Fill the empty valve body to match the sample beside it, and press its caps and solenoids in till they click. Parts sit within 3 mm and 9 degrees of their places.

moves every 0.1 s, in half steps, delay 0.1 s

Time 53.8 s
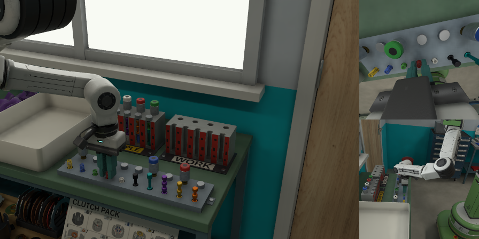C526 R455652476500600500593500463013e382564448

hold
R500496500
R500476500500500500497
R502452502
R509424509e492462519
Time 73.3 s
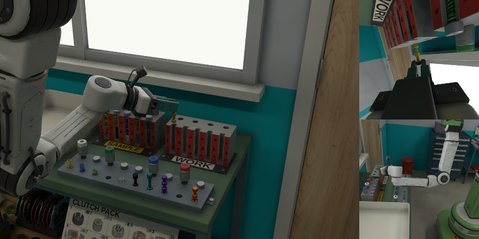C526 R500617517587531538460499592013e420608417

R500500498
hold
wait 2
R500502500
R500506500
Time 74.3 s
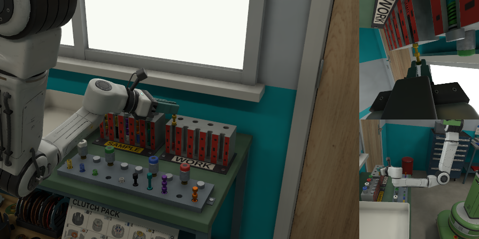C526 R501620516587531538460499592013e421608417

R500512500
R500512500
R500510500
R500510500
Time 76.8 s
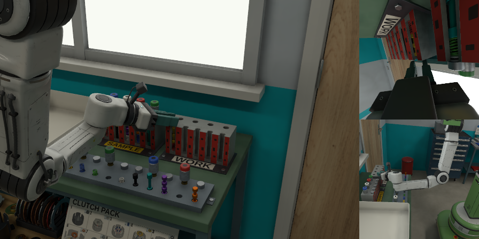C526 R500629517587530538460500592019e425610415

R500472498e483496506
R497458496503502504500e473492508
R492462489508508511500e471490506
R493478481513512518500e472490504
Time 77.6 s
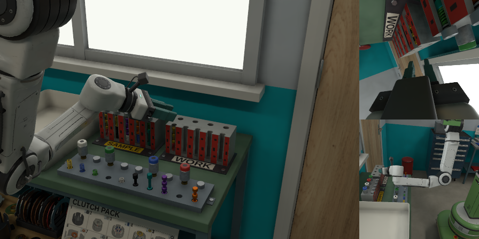C526 R498622511585542533473480594027e416607417

R489508475520518528500
R489506475520516528500
R489506475520518528500
R487506478520518528500e463480509
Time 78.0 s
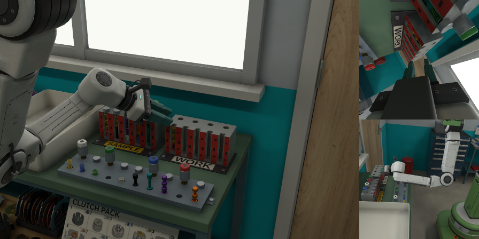C526 R496623506579554530490463592027e410604418

R487506478520518526500e463478511
R487506478520516526500
R487506478518518526500
R489506475516522526500
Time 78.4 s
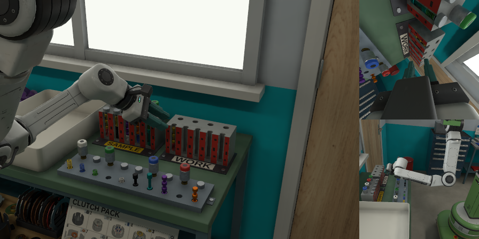C526 R493625502571564529510450586027e403600419

R489506475513524524500
R489506475513526524500
R489506475511528523500
R487506476511528523500
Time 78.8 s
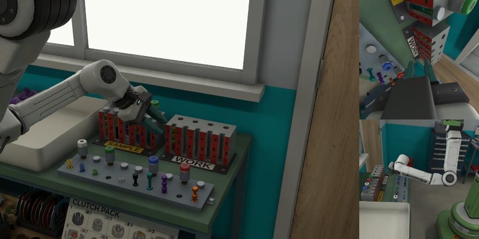C526 R490626497563574524534445576027e397596423

R487506476511528523500
R487506476511528525500
R487506476511526525500
R489504475511526523500e480466531
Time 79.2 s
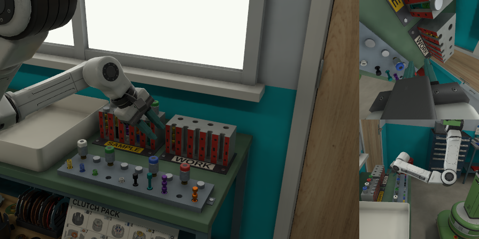C526 R488628492554582519558447562027e392590428

R487504478511528523500
R487506478511528523500
R487506476511528523500
R487504476509528523500
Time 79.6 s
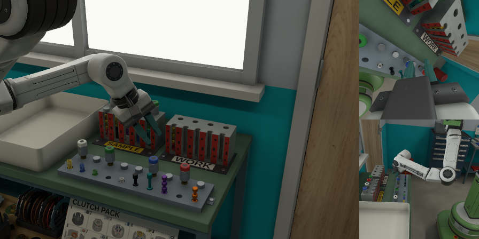C526 R485629487544589516577454545027e388583434

R487504476505530522500
R487504476503532520500
R486504474500532518500
R486504474498532518500
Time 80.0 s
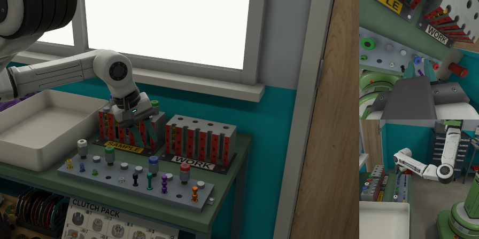C526 R482630482533594512591465524027e387577441

R487504476498532518500
R487504476500534518500
R487504476500534518500
R487504478498532518500e509468539
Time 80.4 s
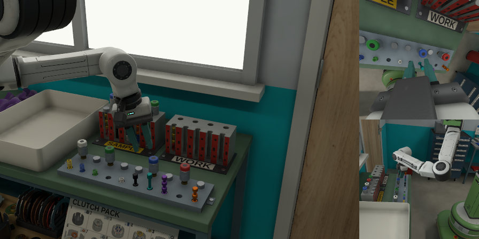C526 R479631476522597505598478501027e387571447

R489506479498532518500
R489508481500532518500
R490508483500534518500
R490512483500532518500
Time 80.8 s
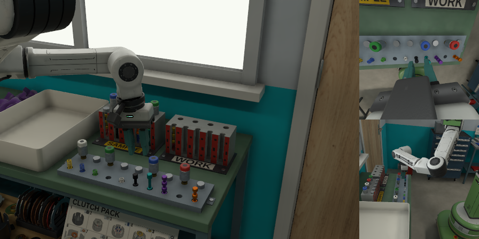C526 R477632472509600501597491478027e390565455

R487528482500524514500
R489540479499516510500
R494544485
R497538494
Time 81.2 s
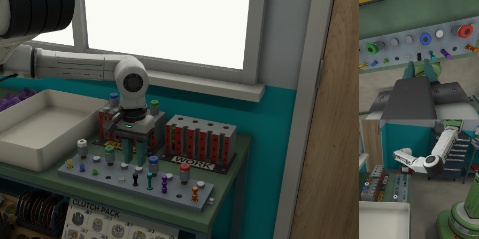C526 R474639468500600500593500463027e393564459

R500524498
R500512500
hold
hold
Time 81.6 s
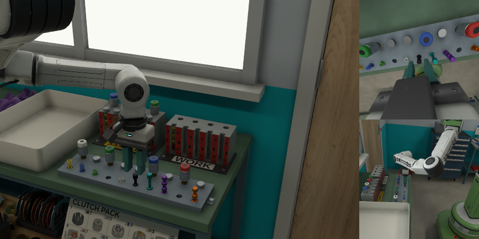C526 R474643468500600500593500463027e394567458

hold
R500508500
R500516500
R500522500
R500520500e504504499
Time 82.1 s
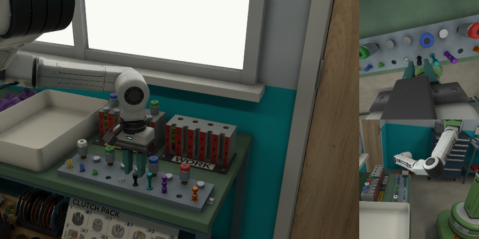C526 R474646468500600500593500463027e394567458

R500514500e502500502
hold
hold
R500498500500500500483
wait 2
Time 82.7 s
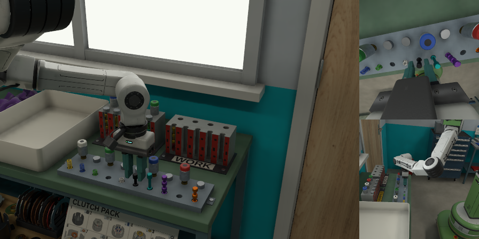C526 R474648468500600500593500463027e395568458

hold
hold
hold
R500496500
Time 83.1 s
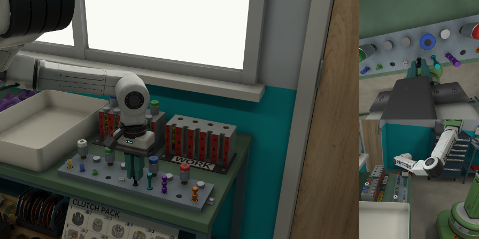C526 R474648468500600500593500463013e395568458

R500478500
R500452500
R505424505
R512406515
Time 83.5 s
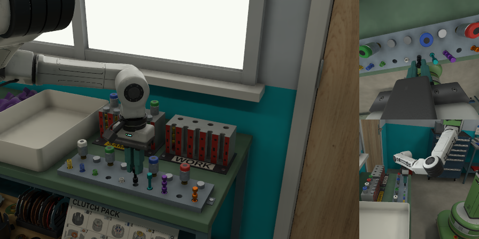C526 R474641468500600500593500463013e394566458

R524404531e518456540
R537414548e533458548
R551434566e549466552
R559454577e561476550
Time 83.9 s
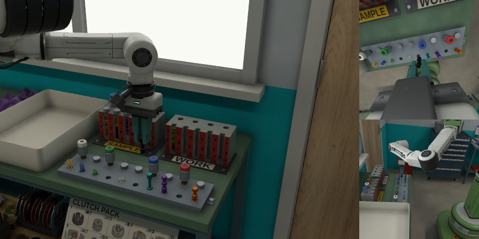C526 R480623476500600500593500463013e397558466

R566474584e569482547
R568488588e574486542
R569496590e578488538
R566498588e579490534
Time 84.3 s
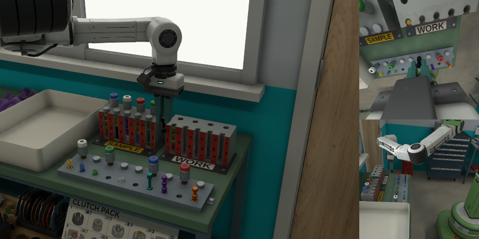C526 R496618496500600499593500463013e416553478

R564500584e576490528
R557504575e574490522
R537516551
R518526528
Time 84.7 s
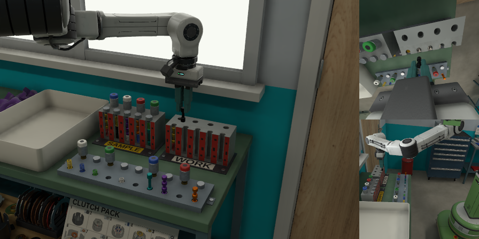C526 R507618510500600499593500463013e428551482

R505526509
R500516502
hold
hold
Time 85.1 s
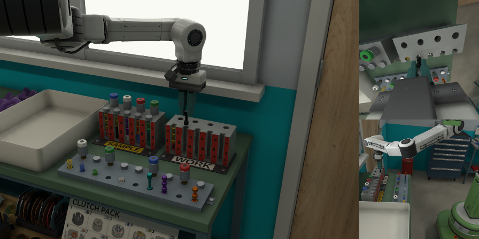C526 R508622512500600500593500463013e432553482

hold
R500504500
R500508500
R500514500
R500522498
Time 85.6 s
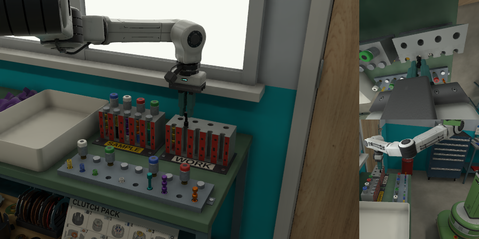C526 R508623512500600500593500463013e432553482

R500538498
R500548500
R500534500
hold
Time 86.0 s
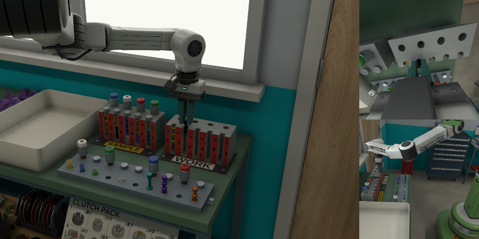C526 R508632512500600500593500463013e433558480

hold
hold
R500498500500500500510
R500498500500500500506
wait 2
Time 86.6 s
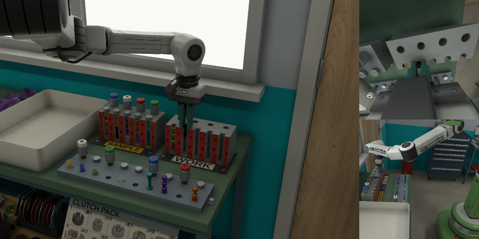C526 R508632512500600500593500463013e433558480

hold
hold
R498496498
R496478499
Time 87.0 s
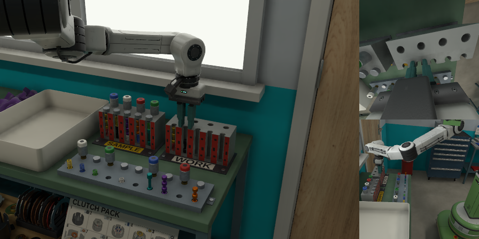C526 R508632512500600500593500463019e433558480

R490458497500500500507e483476506
R462450489e454472502
R431458479e422480490
R405480472e404496475
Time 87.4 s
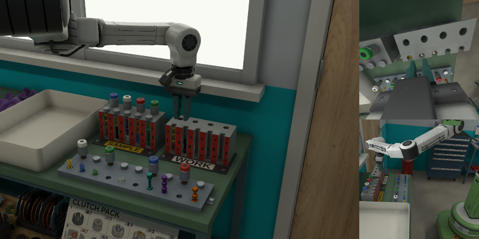C526 R503624511500600500593500463019e429554481

R397500468e400504463
R393512466e399506453
R393514466e402504449
R393514468e408502444
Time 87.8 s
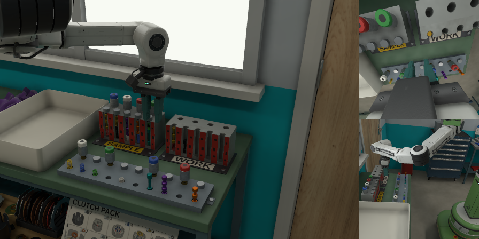C526 R481624504500600500593500463026e408554474

R393514468e411500439
R393512468e414496433
R393512468e418494428
R393512468e423492426
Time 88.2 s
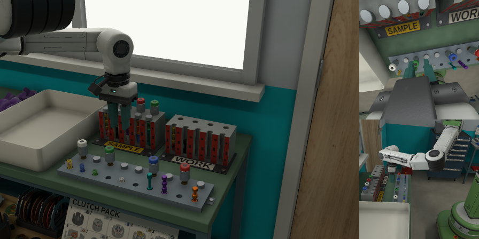C526 R458627498501600500593500463026e388554461

R393514466e429492421
R395518468e437490420
R399528469e447494422
R420550476e465508436
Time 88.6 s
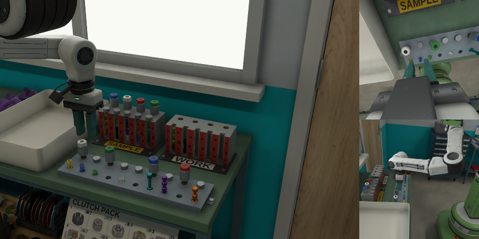C526 R436631491500600500593500463026e373553444

R443568483e486524455
R470564490e499526476
R487546496
R498528500
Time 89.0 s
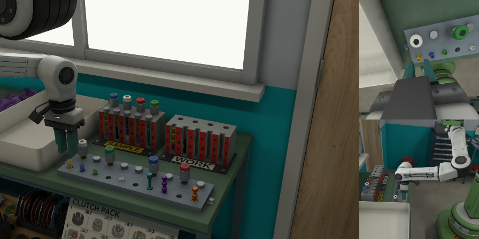C526 R426643488500600500593499463026e369556434

R500516500
hold
hold
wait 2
R500506502
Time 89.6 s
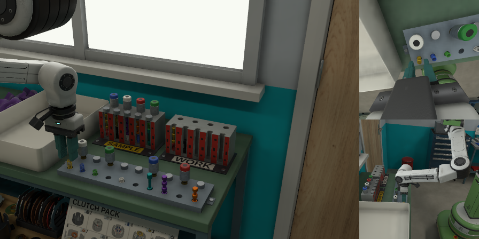C526 R425646488500600500593500463026e370558434

R502514502
R502520500
R500520500
R500514500
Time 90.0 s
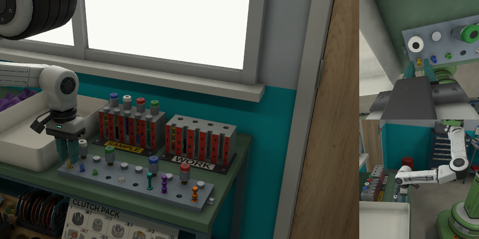C526 R426649488500600500593500463026e371560434

hold
hold
R500498500500500500483
hold
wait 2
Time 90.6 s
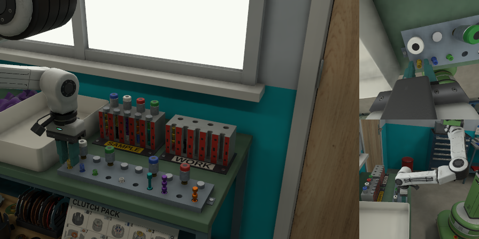C526 R426650488500600500593500463026e371561434

hold
hold
R500496498
R500476500
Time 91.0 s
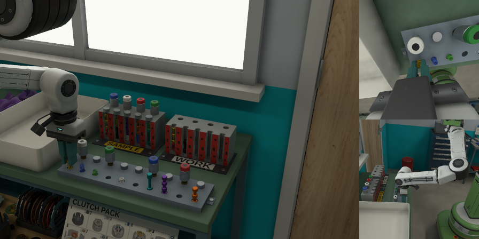C526 R426650488500600500593500463012e371561434

R502452502500500500507
R515426504
R533412508e496460527
R559420518e513466551
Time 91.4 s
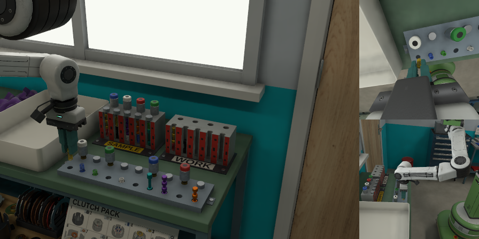C526 R428639488500600500593500463012e369557434

R584442525500500500500e533484568
R601464529e553500580
R607478530e566508582
R607484532e573510579
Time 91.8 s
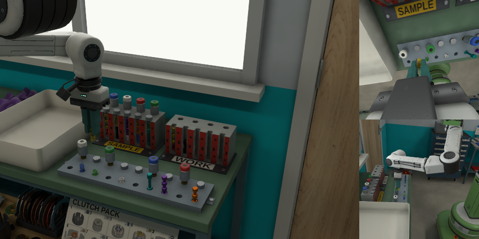C526 R446628494500600500593500463012e376552448

R607486532e579508576
R607486532
R609486534
R609486532
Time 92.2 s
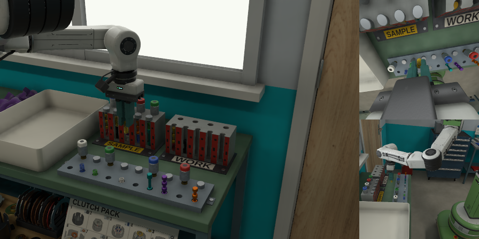C526 R468625500500600500593500463012e392554464

R609486532e594496556
R607484532e596490552
R605484532e599490545
R601488531e598492537
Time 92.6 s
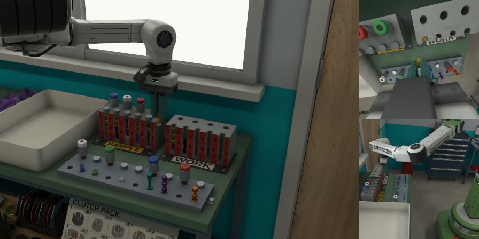C526 R491622507500600500593500463012e412553476

R592492526
R563506518
R532520510
R511522505
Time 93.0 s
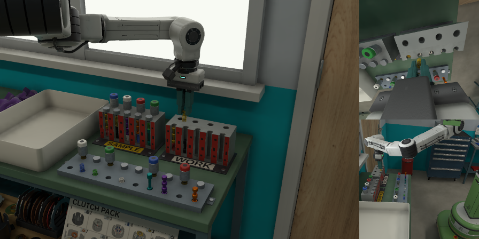C526 R507622512500600500593500463012e430553482

R502514502
R500506500
hold
hold
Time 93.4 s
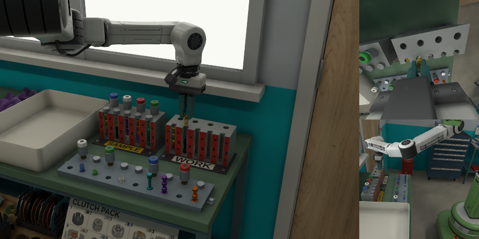C526 R508625512500600500593500463012e432554482

hold
R498502500
R498506500
R498514500
R500522500
R500530498
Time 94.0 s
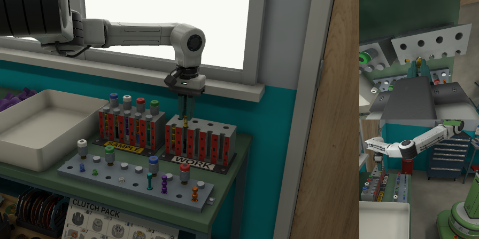C526 R508626513500600500593500463012e432555481

R500532498
R500520500
hold
hold
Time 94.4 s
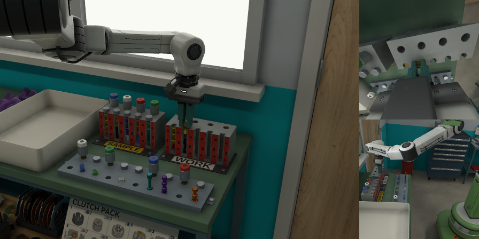C526 R508632513500600500593500463012e433558480

hold
R500498500500500500510
R500498500500500500506
hold
R500500498
hold
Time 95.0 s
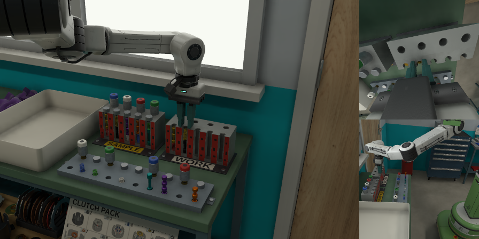C526 R508632513500600500593500463018e433558480

hold
R500488500
R498466498e491478507
R482454484500500500508
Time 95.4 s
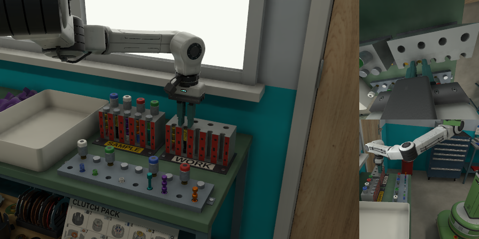C526 R508630512500600500593500463018e433558480

R458458461
R437480440
R426504429e413510469
R421522426e412514461
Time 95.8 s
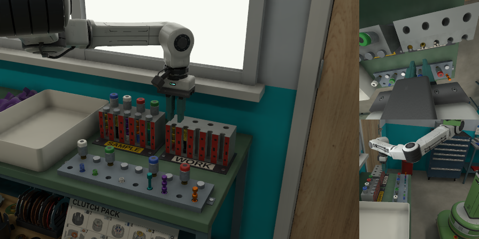C526 R496624502500600500593500463026e417556477

R419526426e415516455
R421526426e417516451
R421526426e420514446
R423530426e424514442
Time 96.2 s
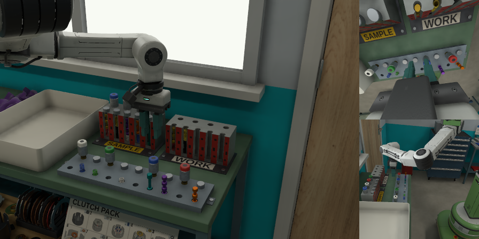C526 R482629488500600500593500463026e404558470

R424536430e429512439
R435552440e444516443
R454568456
R472570471
